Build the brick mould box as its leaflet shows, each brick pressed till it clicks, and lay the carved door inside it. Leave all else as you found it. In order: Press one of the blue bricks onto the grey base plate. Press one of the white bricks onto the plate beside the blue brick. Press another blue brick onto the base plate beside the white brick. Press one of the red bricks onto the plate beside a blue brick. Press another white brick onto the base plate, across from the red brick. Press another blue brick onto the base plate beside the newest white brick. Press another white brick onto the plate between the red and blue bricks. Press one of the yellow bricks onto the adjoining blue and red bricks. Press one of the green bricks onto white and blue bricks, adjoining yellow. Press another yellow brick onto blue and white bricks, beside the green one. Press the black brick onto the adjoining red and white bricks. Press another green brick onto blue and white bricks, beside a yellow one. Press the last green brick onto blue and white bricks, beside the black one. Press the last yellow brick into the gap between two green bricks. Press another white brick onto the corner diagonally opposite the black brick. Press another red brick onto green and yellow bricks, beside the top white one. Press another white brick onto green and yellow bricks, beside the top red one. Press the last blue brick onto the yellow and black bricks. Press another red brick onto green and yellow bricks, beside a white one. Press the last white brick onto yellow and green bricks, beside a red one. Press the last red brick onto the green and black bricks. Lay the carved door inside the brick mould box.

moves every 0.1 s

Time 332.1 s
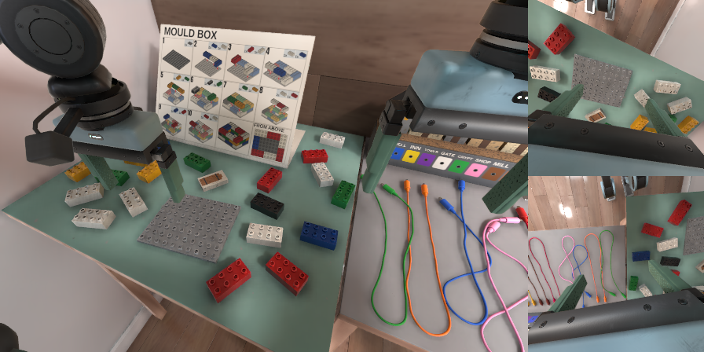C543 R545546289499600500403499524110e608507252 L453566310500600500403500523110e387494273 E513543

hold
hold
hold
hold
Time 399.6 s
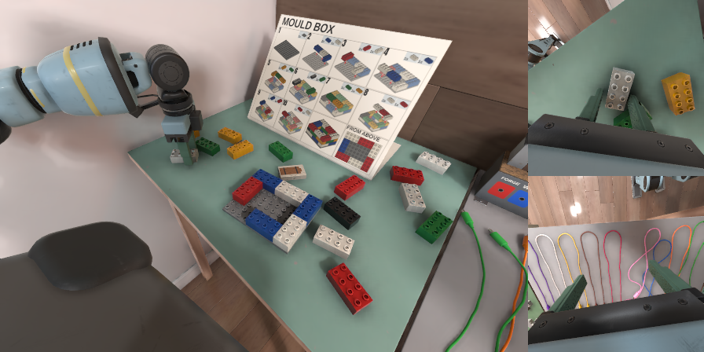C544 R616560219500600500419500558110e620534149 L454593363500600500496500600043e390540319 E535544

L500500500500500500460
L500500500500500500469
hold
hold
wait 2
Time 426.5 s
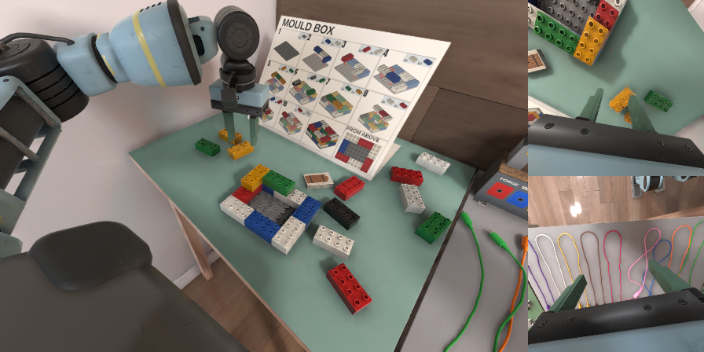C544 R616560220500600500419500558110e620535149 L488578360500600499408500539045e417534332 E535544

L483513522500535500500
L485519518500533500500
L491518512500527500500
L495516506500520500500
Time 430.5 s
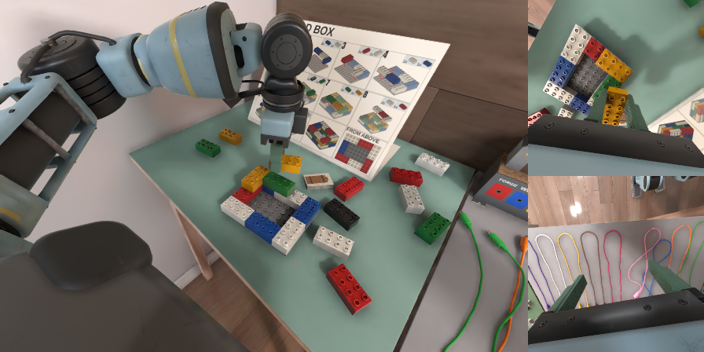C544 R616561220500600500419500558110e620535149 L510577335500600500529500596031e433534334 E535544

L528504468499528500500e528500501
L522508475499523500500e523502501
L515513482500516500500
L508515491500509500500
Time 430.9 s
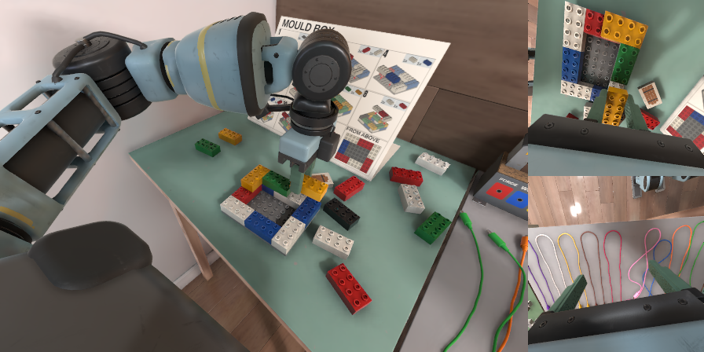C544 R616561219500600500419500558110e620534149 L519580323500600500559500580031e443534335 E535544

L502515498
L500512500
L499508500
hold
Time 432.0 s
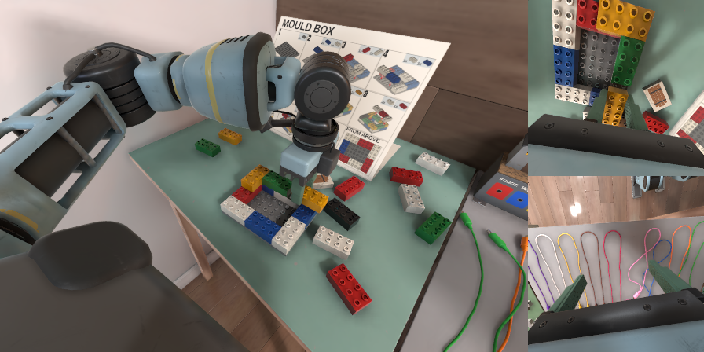C544 R616561219500600500419500558110e620534149 L520586323500600500562500579031e444537335 E535544

L494501507
L495502505
L498502502
L499503500
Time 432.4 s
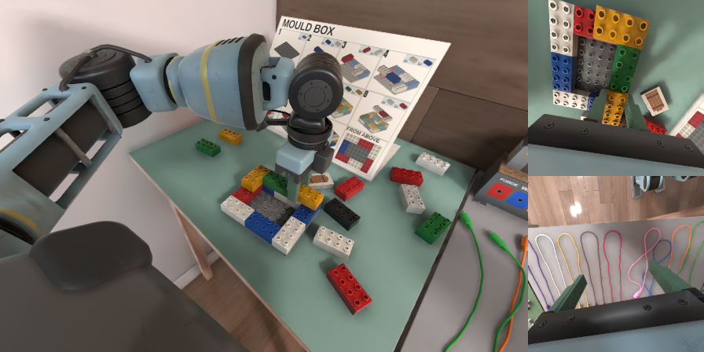C544 R616561219500600500419500558110e620534149 L518586325500600500562500579031e442538335 E535544

L500506500
L500511500501500501500
L499516500502500502500
L499517500
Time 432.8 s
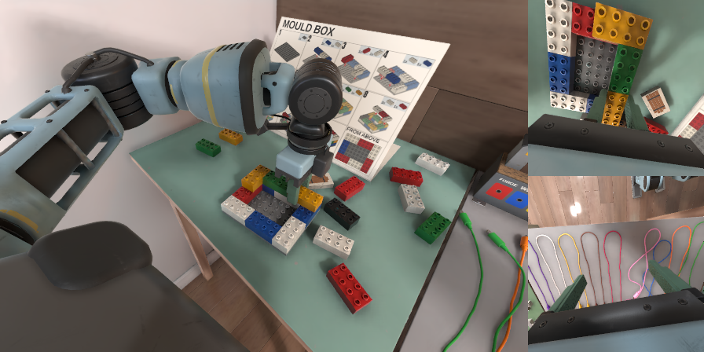C544 R616561220500600500419500558110e620535150 L518588325499600502561499579031e442539336 E535544

hold
hold
L500508500499500500500
L500502500498500499500
L500501500
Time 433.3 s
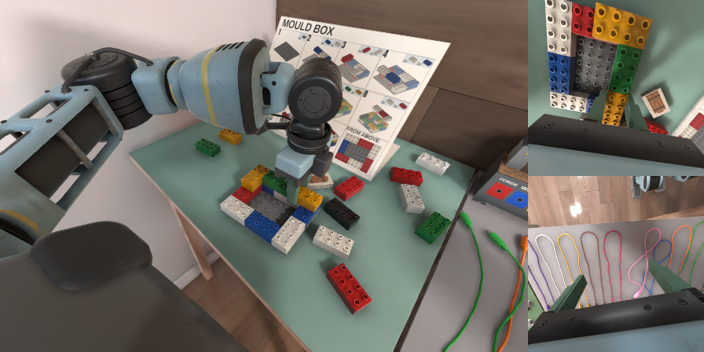C544 R616561219500600500419500558110e620534149 L518588325500600501561499579031e442538335 E535544

hold
hold
hold
L500501500499500499514
hold
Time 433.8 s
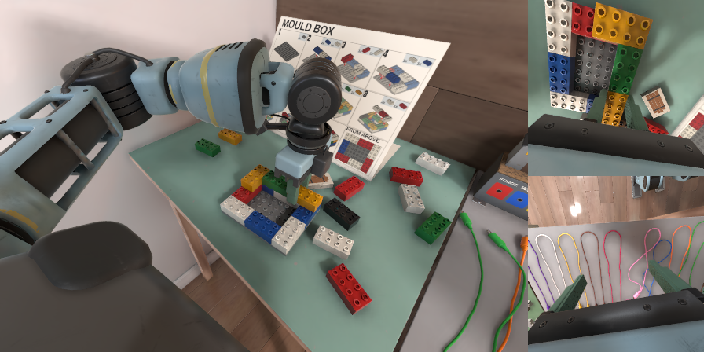C544 R616561220500600500419500558110e620534149 L518588325500600501561499579039e442539335 E535544

hold
L500500500499500500500
L500498500
L500488499e501490499
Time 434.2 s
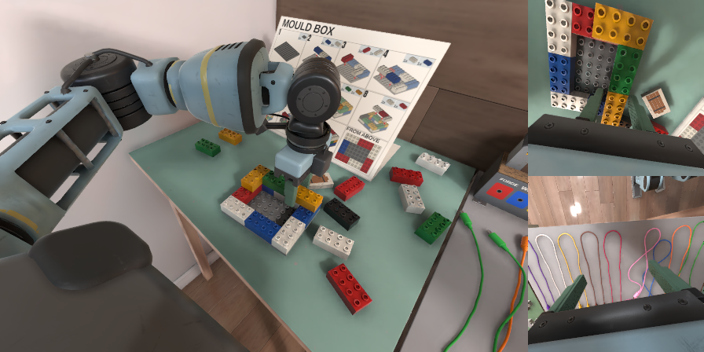C544 R616561220500600500419500558110e620535149 L518587325500600500561500579045e442539335 E535544

L501478499
L506476498500502500500
L513481495500504500500
L525487490500506500500
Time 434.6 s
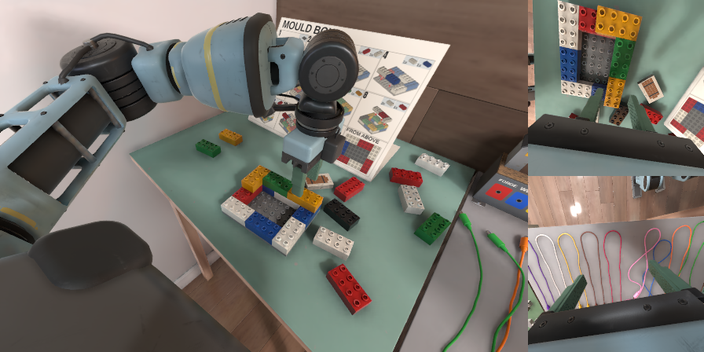C544 R616561220500600500419500558110e620535149 L522579323500600500564500576045e445534335 E535544

L534494485500508500500
L538501483500509500500
L537508484500509500500e539500492
L530514487500509500500
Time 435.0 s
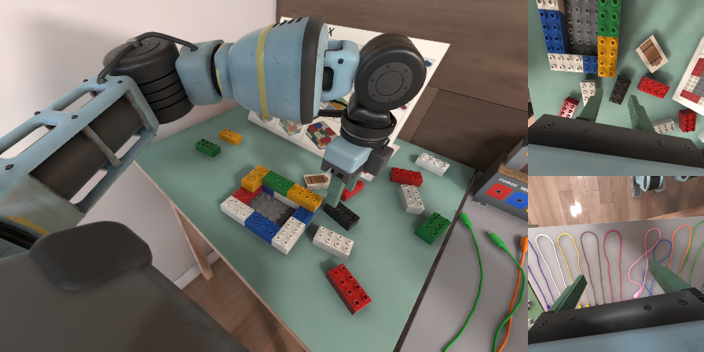C544 R616561220500600500419500558110e620534149 L537580316499600500574500567045e461533332 E535544

L522518490500508500500
L513518495500507499500
R500500500 L505516498500505499500
L501509500
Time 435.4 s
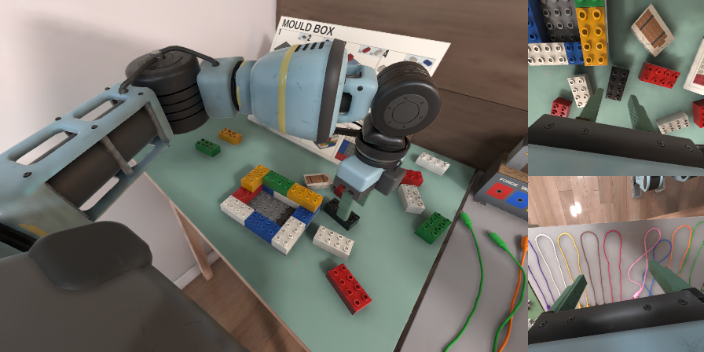C544 R616561219500600500419500558110e620534149 L542586314500600500580500560045e467537330 E535544

hold
L500500500500500500500
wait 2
L500504499
L500509498500501500500
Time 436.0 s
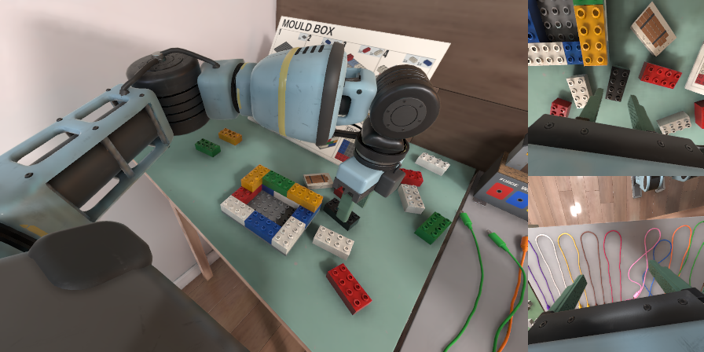C544 R616561219500600500419500558110e620534149 L542587314500600500580500560045e467538330 E535544

L500514498
L500515499
L499514499
L499510500
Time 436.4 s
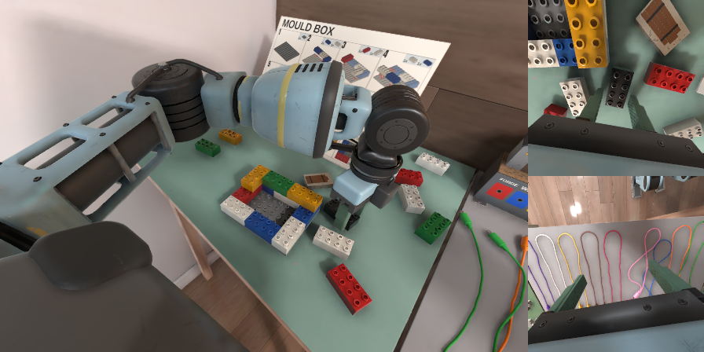C544 R616561219500600500419500558110e620534149 L542593313500600500580500559045e467541331 E535544

L500505500
hold
hold
hold
L500500500500500500460
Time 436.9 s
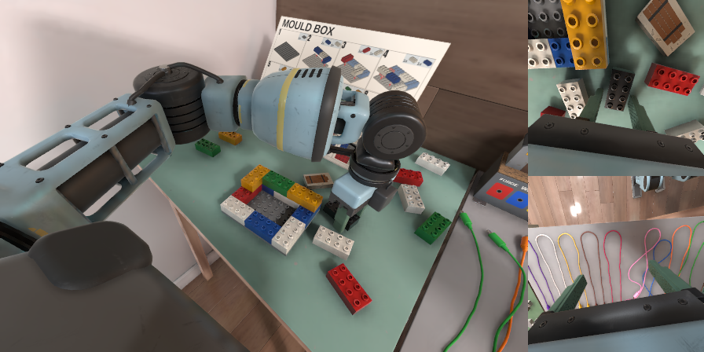C544 R616561219500600500419500558110e620534149 L542595313500600500580500559045e467542331 E535544

L500500500500500500460
L500500500500500500460
hold
hold
hold
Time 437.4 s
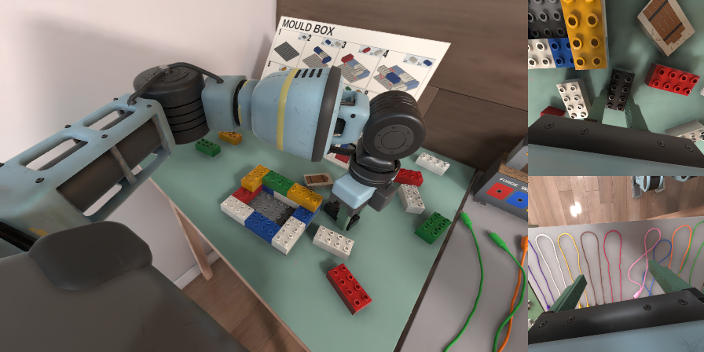C544 R616561219500600500419500558110e620534149 L542595313500600500580500559031e467542331 E535544

L500486500e501488499
L500473502500499500500
L499470510500494500500
L497478519500488500500
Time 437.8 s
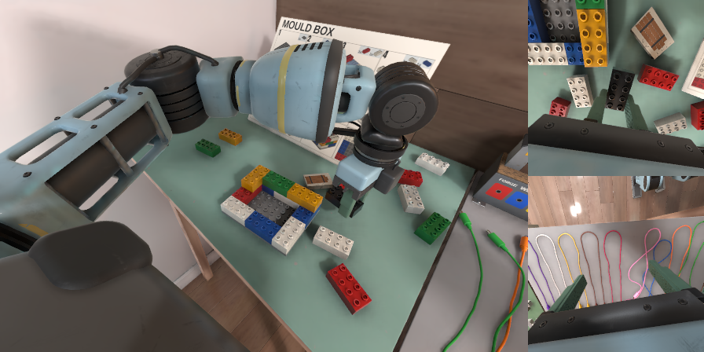C544 R616561220500600500419500558110e620535150 L542585316500600500577500564031e467537331 E535544

L495483533500481500500
L493487543500476500500
L490489549500473500500
L487491552501473500500
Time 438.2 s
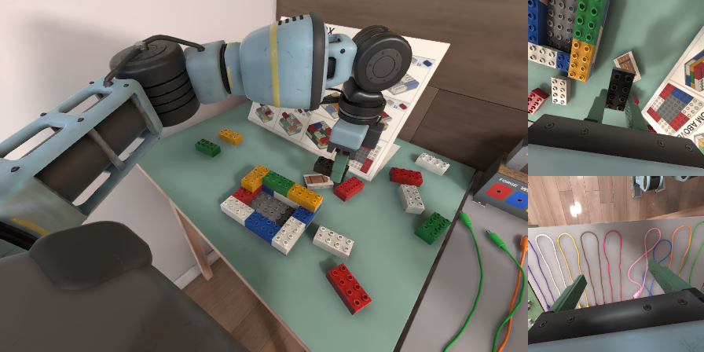C544 R616561220500600500419500558110e620535149 L539579335500600499549500587031e462534332 E535544

L483494551501473500500e489494503
L479496549501473501500
L471497544501473500500
L463498535501473500500
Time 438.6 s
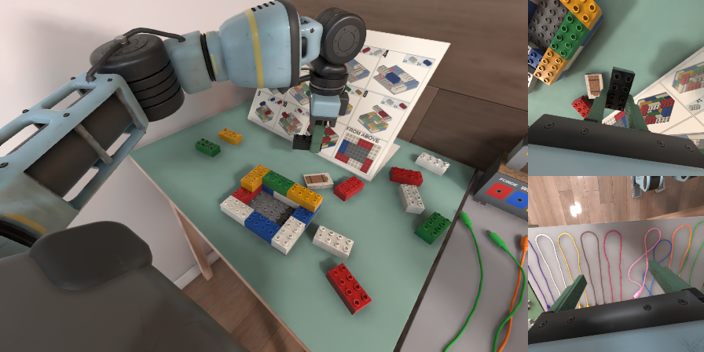C544 R616561219500600500419500558110e620535149 L528577355500600500510500600031e456533333 E535544

L456499515500473500500
L453499494500474500500e451499503
L454499478500474500500e447498500
L458500467500473500500e453499498
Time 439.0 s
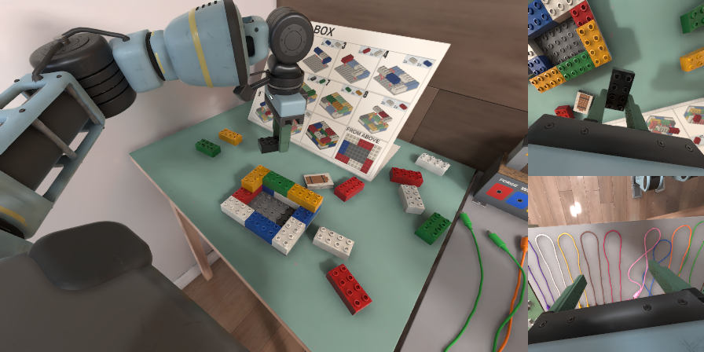C544 R616561219500600500419500558110e620534149 L508577352501600501470499595031e436533335 E535544

L463502461499473501500e457500495
L467501458499473500500
L469504458499473500500
L473504460499474500500
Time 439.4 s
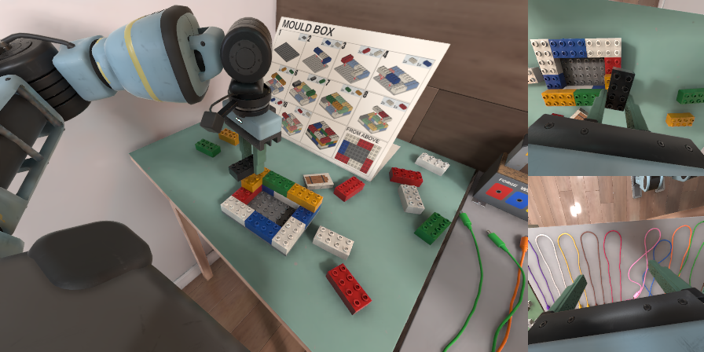C544 R616561220500600500419500558110e620535149 L494579334501600501434500576031e418534332 E535544

L479507466499479501500
L485510474499485501500
L492513485499492500500
L498515495
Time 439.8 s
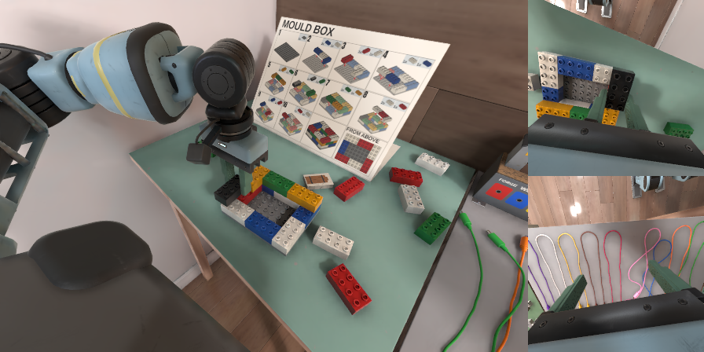C544 R616561220500600500419500558110e620535149 L488583325501600500421501562031e411536330 E535544

L500512499500500500500
Re500500501 L501508500e501499500
hold
L500500500
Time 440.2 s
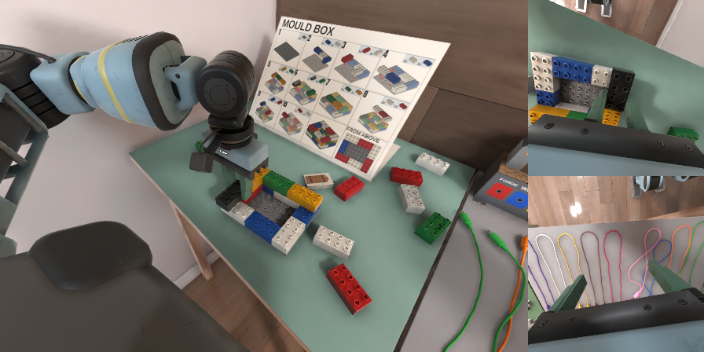C544 R616561220500600500419500558110e620534149 L488586325500600500421500562031e411536330 E535544

hold
hold
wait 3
L503501504
L505503507
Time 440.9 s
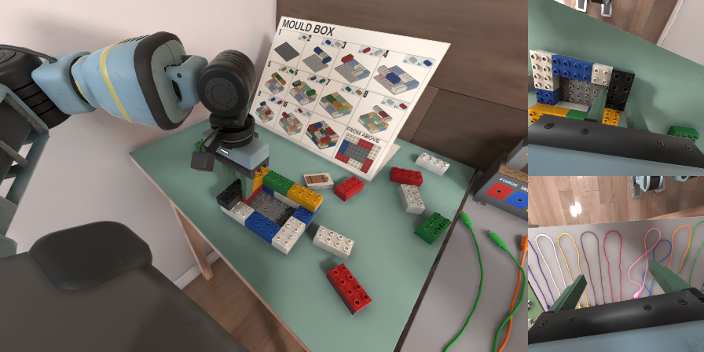C544 R616561220500600500419500558110e620534149 L489586326500600500421500562031e411536330 E535544

L504503505
L502502502
L500503500
L500506500
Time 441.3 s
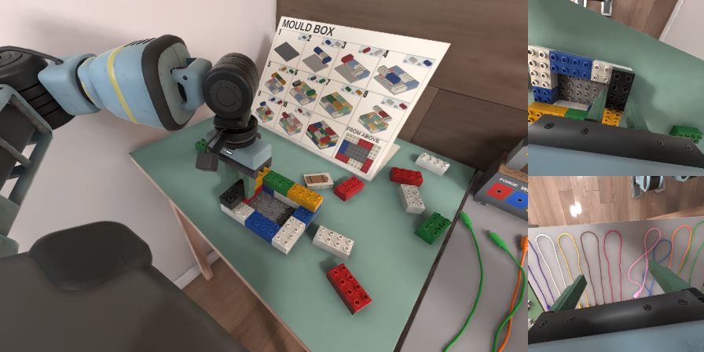C544 R616561220500600500419500558110e620534149 L490588327500600500421500562031e412537331 E535544

L500511500501500499500
L501516500502500499500
L501516501
L500515500
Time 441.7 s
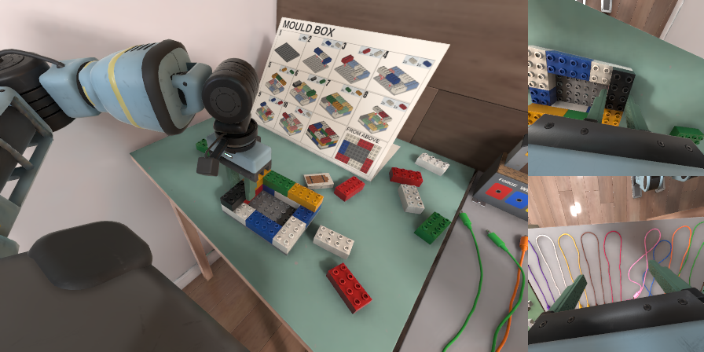C544 R616561220500600500419500558110e620535150 L490589328501600502421500562031e412538331 E535544

hold
hold
L500508500498500501500
L500502500
L500501500498501501500
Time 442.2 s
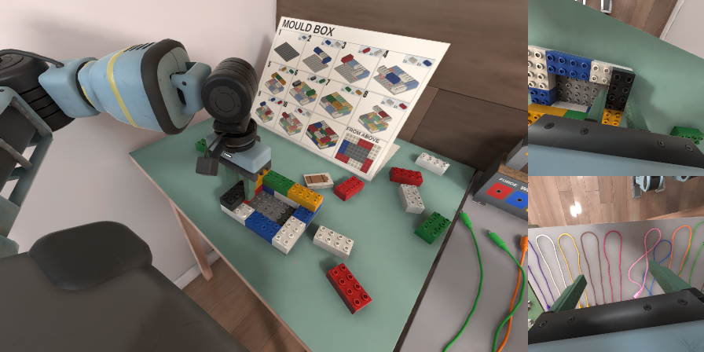C544 R616561219500600500419500558110e620534149 L490589327501600502421500562031e412538331 E535544

L500501500498501501500
hold
L500501499
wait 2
L500501499499500501514
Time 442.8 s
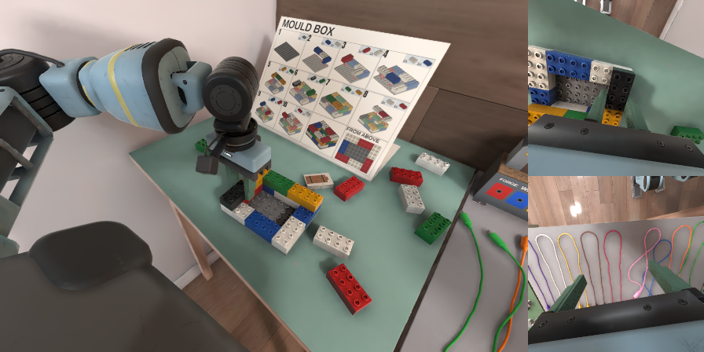C544 R616561220500600500419500558110e620534149 L490588327501600501422500562031e412538331 E535544

hold
hold
L500500500499500500500
L500494500
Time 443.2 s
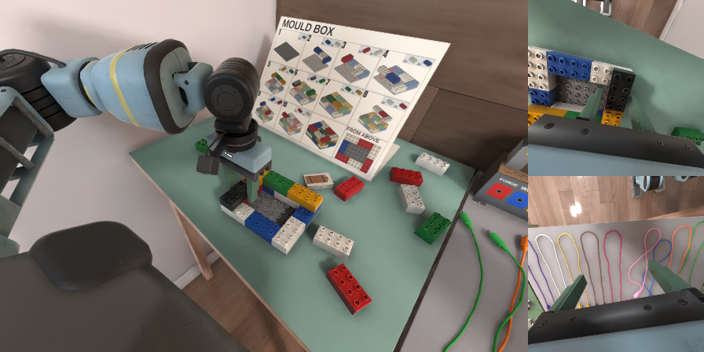C544 R616561219500600500419500558110e620534149 L490589327500600500422500562045e413538331 E535544

L500482501
L498475504500504500500
L495476509500510500500
L489481519500519500500e492494496
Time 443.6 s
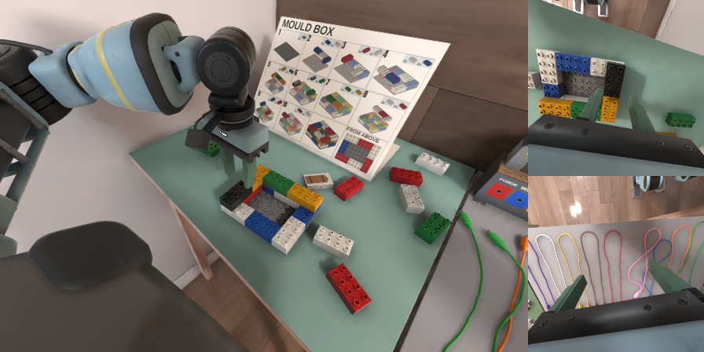C544 R616561220500600500419500558110e620534149 L488579330500600500429500570045e412535330 E535544

L482487531500527500500e486496494
L476493539499532500500
L474498542499533501500
L473501544500534501500
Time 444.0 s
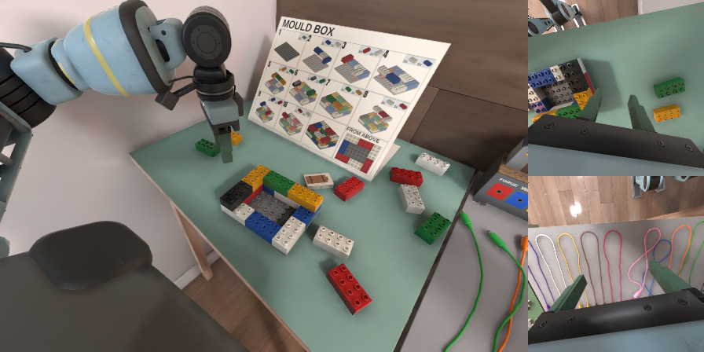C544 R616561219500600500419500558110e620534149 L478576347500600499468501595045e406535328 E535544

L474502544501534500500
L474505544500534500500
L475508542500534500500
L478513537500534500500e497503500
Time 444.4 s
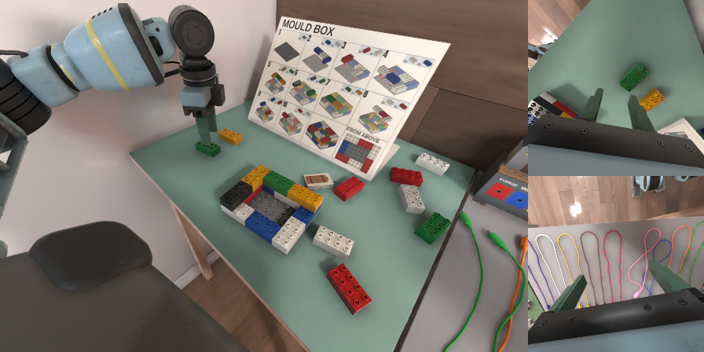C544 R616561220500600500419500558110e620534149 L467579365500600499518501598045e403538327 E535544

L483517529501534500500e497503499
L489519520501530500500e499504500
L494519510500523500500
L498513504500515500500
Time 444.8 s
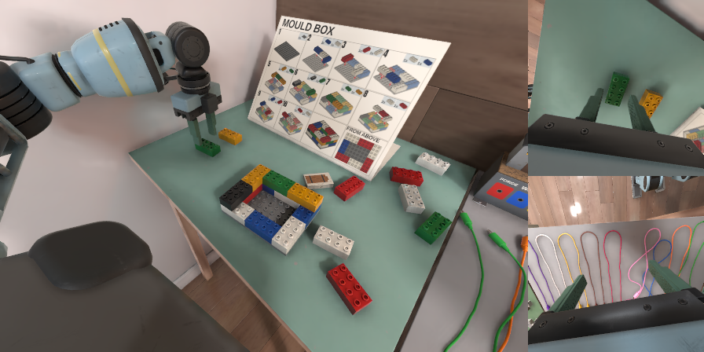C544 R616560219500600500419500558110e620534149 L463586373500600499554501584045e402539326 E535544

L499506501
hold
hold
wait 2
L501504500
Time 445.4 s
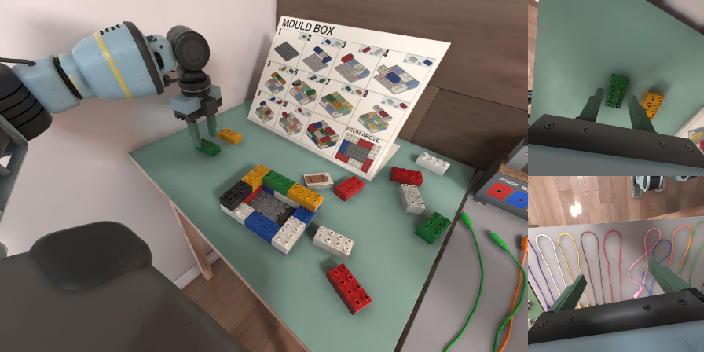C544 R616560219500600500419500558110e620534149 L463587373500600500557500582045e402540326 E535544

L501509500
L500513500500501500500
L500514500
L500512499
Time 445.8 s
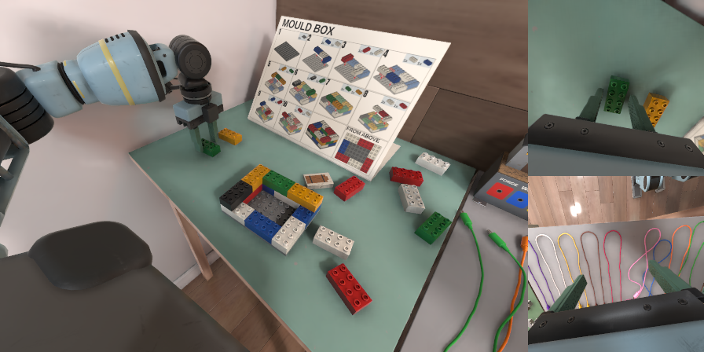C544 R616561219500600500419500558110e620534149 L463592373500600500557500582045e402542326 E535544

L500509499
L499505500
hold
L500500500
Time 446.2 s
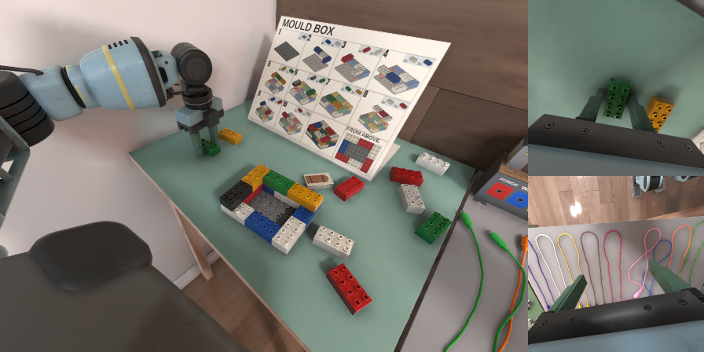C544 R616561219500600500419500558110e620534149 L463594373500600500557500582045e402542326 E535544

hold
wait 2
L500500500500500500460
L500500500500500500460
L500500500500500500460
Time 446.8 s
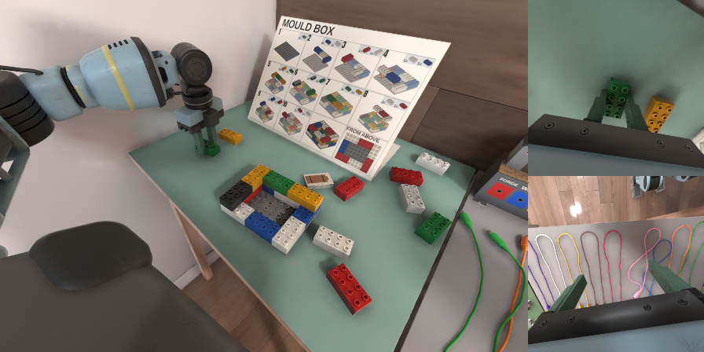C544 R616561219500600500419500558110e620534149 L463594373500600500557500582031e402542326 E535544

hold
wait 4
L500486500
L501473500500499500500
L504470496500495500500
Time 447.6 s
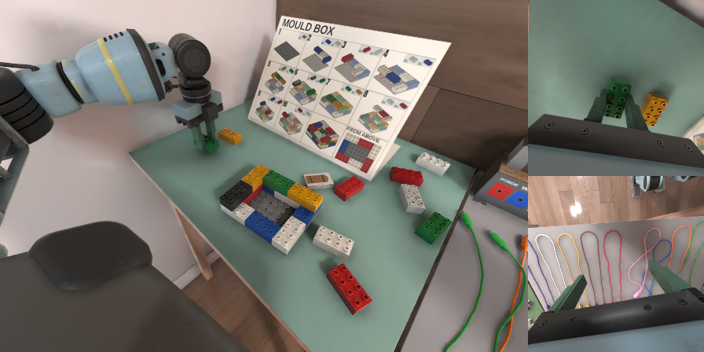C544 R616560219500600500419500558110e620534149 L463588373500600500557500582031e402541326 E535544

L508474491500489500500
L517478481500482500500e504491502
L525482471500478500500e507490501
L530488464500476500500e508493503
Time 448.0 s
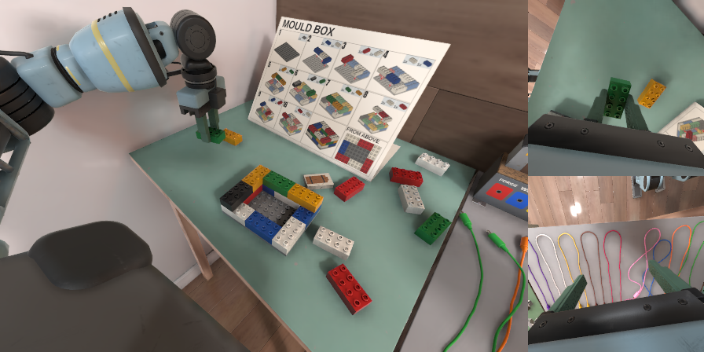C544 R616561220500600500419500558110e620534149 L470579365500600500535500594031e404538327 E535544

L532493462500475500500e512496505
L533496461500475500500e515496506
L533498461500474500500e516494506
L533500460500474500500e521493507
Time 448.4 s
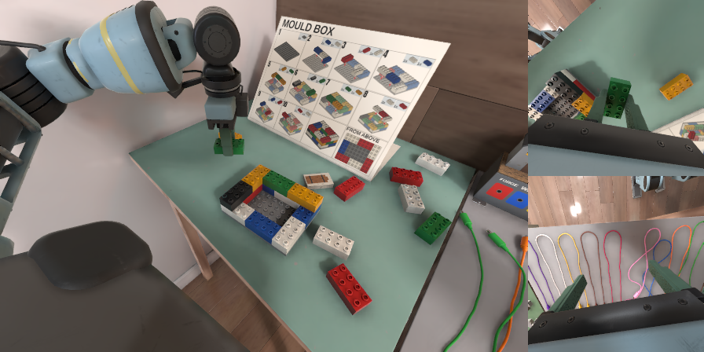C544 R616561220500600500419500558110e620534149 L484577348500600501499499600031e410535330 E535544

L533500460500475500500
L534500460500475499500
L534500460499475499500
L533500460499474500500e532492506
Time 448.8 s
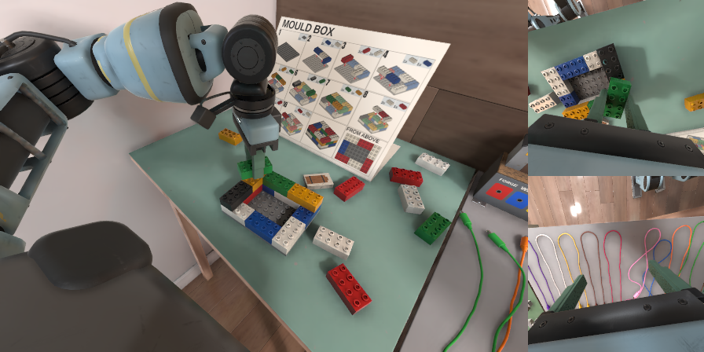C544 R616561220500600500419500558110e620534149 L498577330500600500462500593031e422533333 E535544

L533500461500474500500e536488504
L531501463500475500500
L528504467500476499500
L522509473500480499500
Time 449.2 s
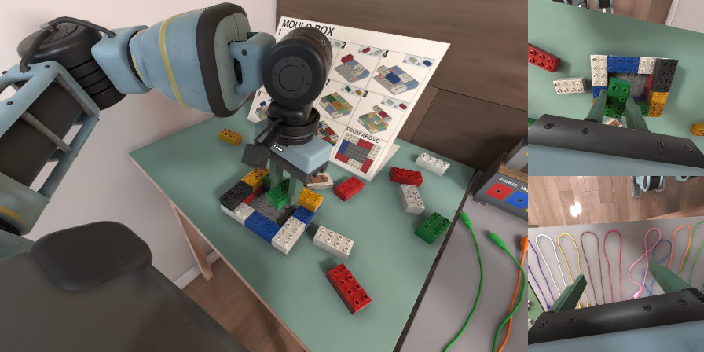C544 R616561220500600500419500558110e620534149 L511578314500600500431500572031e437529334 E535544

L516513481500486500500
L508515490500492500500
L503515497
L500512500
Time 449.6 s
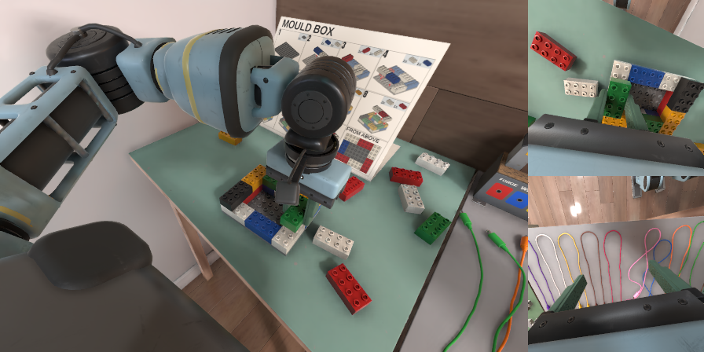C544 R616561220500600500419500558110e620534149 L516584309500600500422500562031e443531334 E535544

L499508501
hold
hold
hold
hold
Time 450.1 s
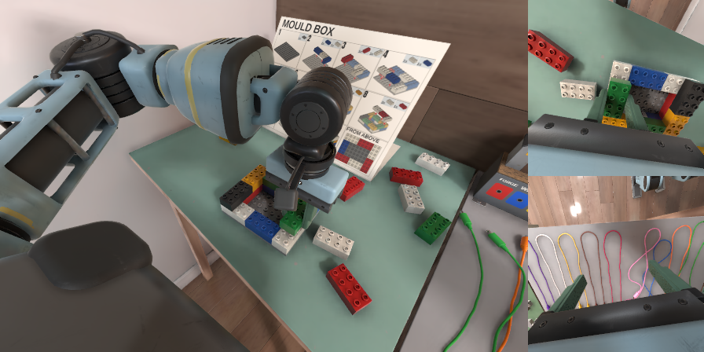C544 R616561220500600500419500558110e620534149 L515586309500600500422500562031e443532334 E535544

hold
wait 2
L503501503
L506502506
L505503505
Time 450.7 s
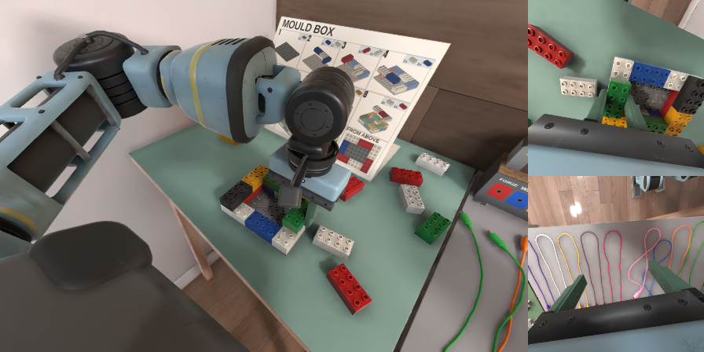C544 R616561219500600500419500558110e620534149 L517586310500600500422500562031e444533334 E535544

L502503502
L500503500
L500505500e499499500
L500511500
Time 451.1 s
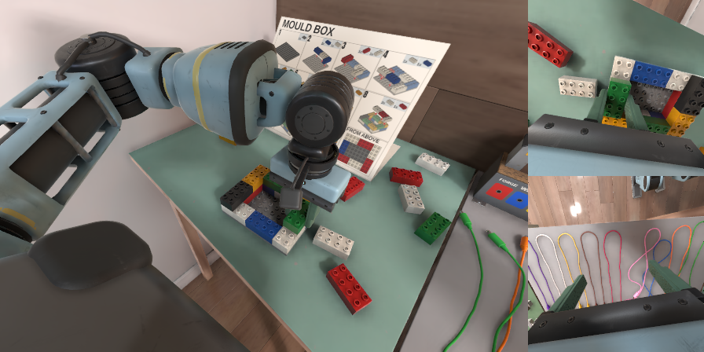C544 R616561220500600500419500558110e620535149 L517588311500600500422500562031e444533335 E535544

L500516500
L500516500
hold
hold
L500508500
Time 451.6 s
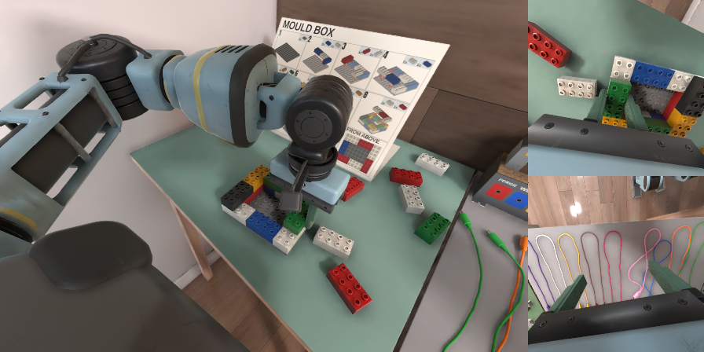C544 R616561220500600500419500558110e620535150 L518589311501600501422500562031e444534335 E535544

L500502500
L500501500
hold
hold
L499501499499500501514
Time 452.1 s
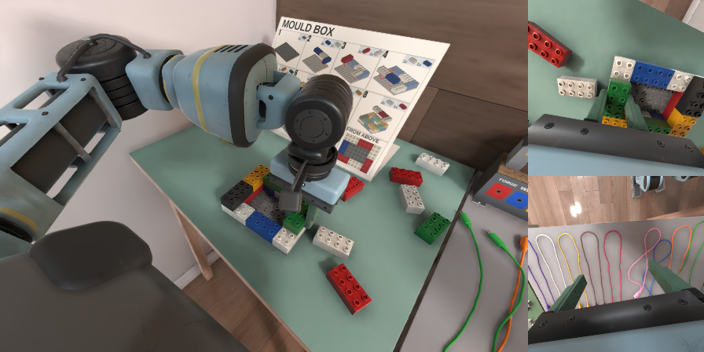C544 R616561220500600500419500558110e620535149 L517588311501600501422500562031e444533335 E535544

hold
hold
L500500500500500500500
L500498500
